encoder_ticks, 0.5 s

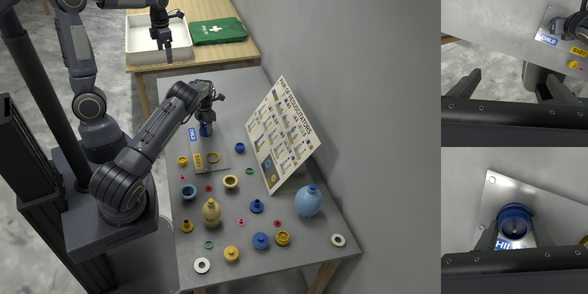R joints -37 89 8 45 -27 61 44, 494 210 757, 0 0 -100, 17 -99 0, 53. L joints -6 8 -23 92 -17 75 -13, 401 382 1073, 0 0 -100, 0 -100 0, 110. Torso joints 508. Base. Camera 94 -796 1749, 30 63 -72, 90 -44 -1
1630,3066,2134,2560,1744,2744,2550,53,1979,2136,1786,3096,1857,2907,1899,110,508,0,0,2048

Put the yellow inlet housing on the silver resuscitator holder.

1628,3058,2134,2567,1744,2745,2552,67,1978,2135,1786,3096,1857,2907,1900,110,508,0,0,2048
